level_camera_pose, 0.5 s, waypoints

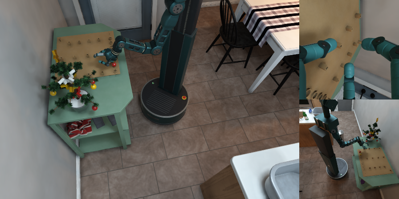R -352 1081 1042, -86 45 22, -29 -81 51, 46, tips 0 -31 153, 27 16 153, -27 16 152. Base. Camera 2048, 2 85 53, 100 -2 0
R412770511414545522471419551046t500500500i500500500m500500500 B500500500

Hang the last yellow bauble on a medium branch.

R415775526443579523479459589045m500500501
